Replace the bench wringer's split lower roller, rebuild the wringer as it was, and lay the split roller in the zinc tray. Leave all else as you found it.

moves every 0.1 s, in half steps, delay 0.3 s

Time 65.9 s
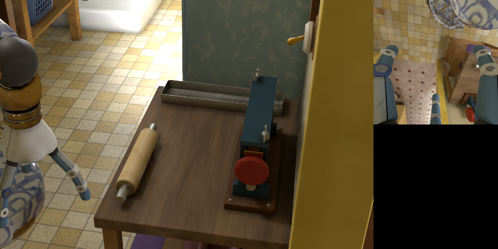C533 R433654441499600500554500584142t500418647i571541647m429541647e372558484

hold
B500502501
B499508505
B499515511
B498523517
B498530521
B497536525
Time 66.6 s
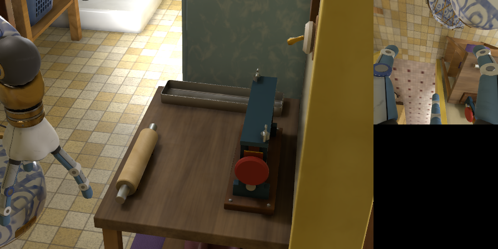C533 R434654444499600501553500585142t500418647i571541647m429541647e373558485

B496541529
B495545533
B495548535
B495550536
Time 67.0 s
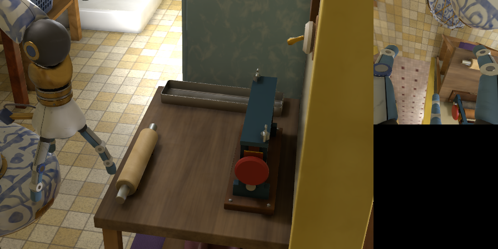C533 R444654461499600501547500588142t500418647i571541647m429541647e379558497

B495550535
B495550535
B495547534
B496544532
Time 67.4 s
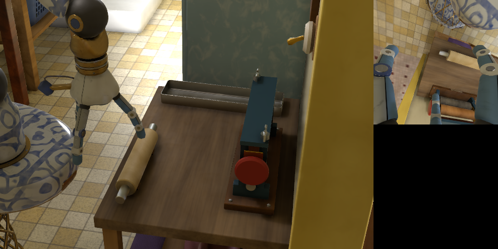C533 R456654489499600500538500593142t500418647i571541647m429541647e387558517

B497541529
B497536525
B497528520
B498521515
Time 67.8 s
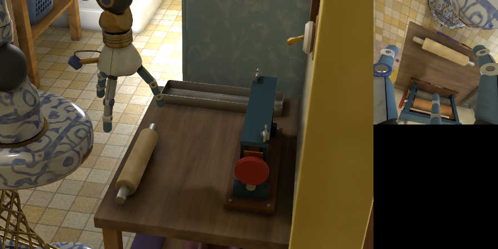C533 R464654516499600500529500596142t500418647i571541647m429541647e393558538

B499514510
B500507505
hold
hold
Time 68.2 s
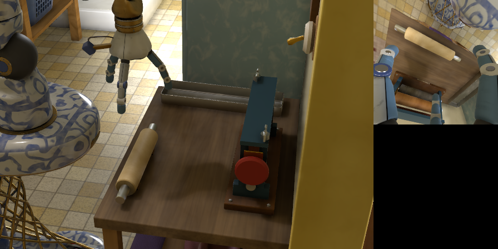C533 R468654532499600500523500597142t500418647i571541647m429541647e396558551

hold
hold
E495500
E477498
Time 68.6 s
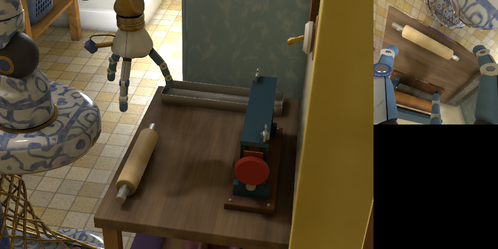C533 R468654533499600500523500597142t500418647i571541647m429541647e396558553

E447495
E412492
E383490
E364488
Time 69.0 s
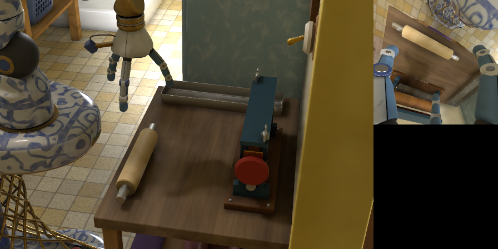C533 R468654533499600500523500597142t500418647i571541647m429541647e396558553

E358488
E367488
E387490
E419493
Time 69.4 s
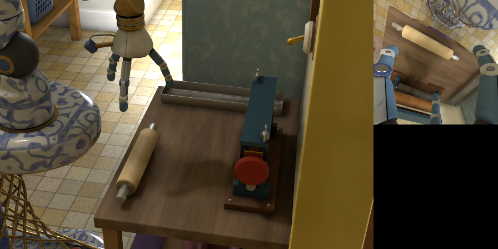C533 R468654533499600500523500597142t500418647i571541647m429541647e396558553

hold
hold
hold
hold
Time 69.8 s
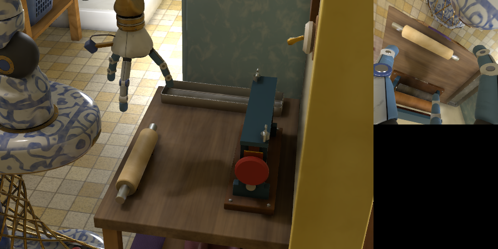C533 R468654533499600500523500597142t500418647i571541647m429541647e396558553

hold
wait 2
R524498486501506497500t500504500i496498500m504498500
R550494470500512496500t500510500i492495500m508495500
R574492456499518494500t500512500i490494500m510494500
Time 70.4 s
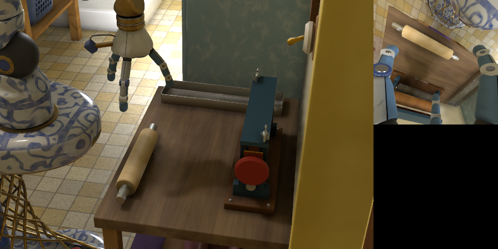C533 R468654533499600500523500597142t500418647i571541647m429541647e396558553

R585492450500520491500t500510500i491495500m509495500
R589492446500522491500t500507500i492495500m508495500
R589490446500524491500t500505500i497498500m503498500
R592490447499524489500t500504500i497498500m503498500
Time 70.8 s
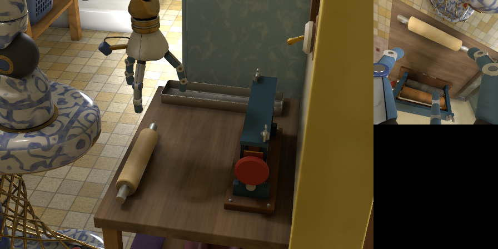C533 R480653526502600500532499595125t500429647i561535647m439535647e404558551

R590490447499522489500t500498500i495498500m505498500
R591490445499522489500t500507501i482490500m518490500
R589490446499522489500t500501500i499500500m501500500
R590492447499524489500t500508500i493496500m507496500
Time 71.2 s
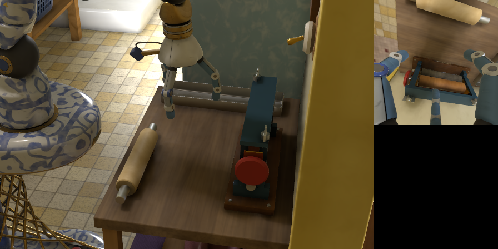C533 R499651515508600499547497588113t500436647i556532647m444532647e420562546

R583494451499522489500t500498499i508505499m492505499
R561502462500516491500
R536512477499508494500
R515510490
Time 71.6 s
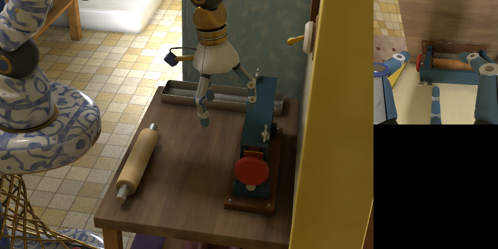C533 R518650504514599497561493579097t500440647i548528647m452528647e435569540

R505504497499502498500
Ri501500500m499500500
hold
R500502500
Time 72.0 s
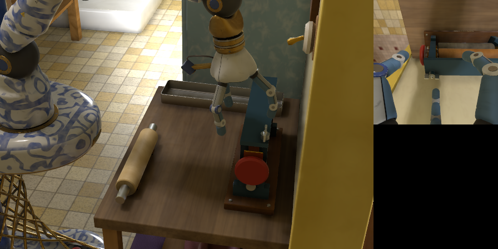C533 R525652499517599496565492575109t500437647i554531646m446531646e442573537

R504518500
R508534498503500501500
R508538498
R504532498
R500526500
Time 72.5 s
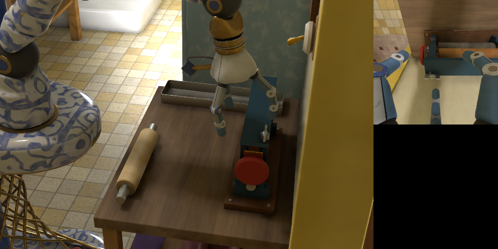C533 R525653499517598496566492575109t500437647i554531646m446531646e443574537

R501524502
R499516507
R495504512
R488498515
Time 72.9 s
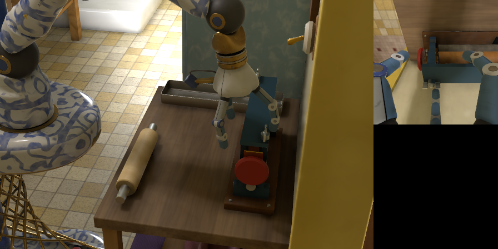C533 R526660499517599497566491575109t500437647i554531646m446531646e445576535

R482498514
R478500509
R473500505
R470498495m505499501
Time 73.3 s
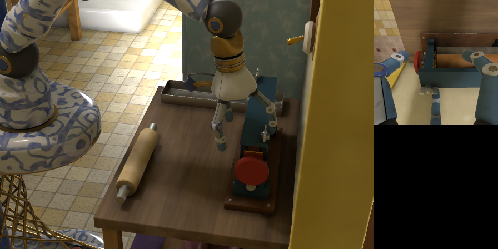C533 R525662501517599497566491575110t500437647i554531646m445532646e445575536

R471498483
R477500473m506496501
R489500465
R503500462m504494501
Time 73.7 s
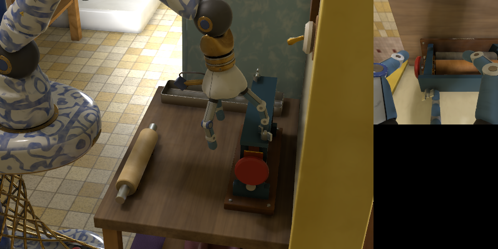C533 R520662502517599497566491575112t500437647i554531646m442534646e441572537

R517500467m501494500
R527500477m498495500
R533500490m495497500
R536500504m494500500
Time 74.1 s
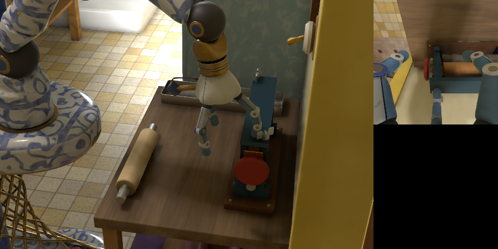C533 R518662496517599498565491575108t500437647i554531646m450533647e440572535

R533500517m493502500
R523500528m494504499
R511500535m495505499
R496500536m496505499
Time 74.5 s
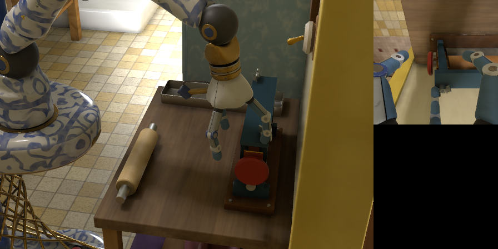C533 R524662493517599497566491575106t500437647i554531646m450526647e445576533

R483500533m497505499
R472498523m500504500
R466498513m503503500
R465498498m507502501
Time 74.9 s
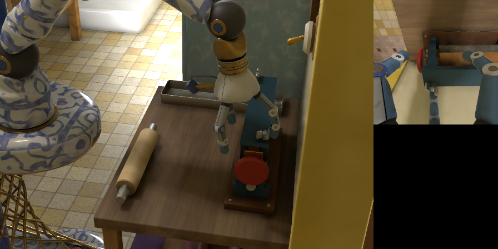C533 R527662499517599497566491575111t500437647i554531646m441528646e446576535

R467498483m509501501
R477500472m510499501
R489500465m509496501
R502500465m507495501
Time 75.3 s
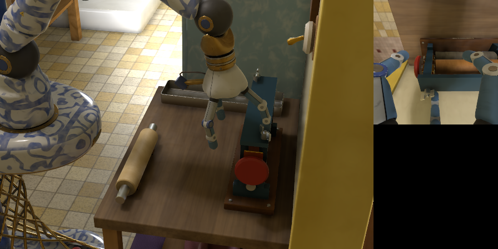C533 R521662502517599497566491575115t500437647i554531646m438535645e441572537

R514500466m505495501
R528500475m500493501
R536502486m496494501
R537502502m491496500
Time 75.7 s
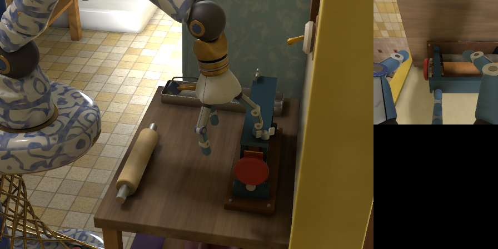C533 R518662496517599498565491575109t500437647i554531646m450537646e440572535

R533502517m490500500
R525500528m491503499
R515498535m492506499
R499498538m494506499
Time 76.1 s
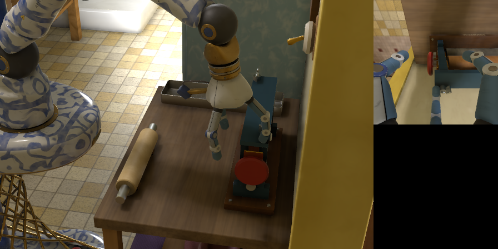C533 R524662493517599497565491575104t500437647i554531646m453526647e445576532

R485498537e486482525
R475498526m500504500
R469500514m503503500
R465500498m506502501
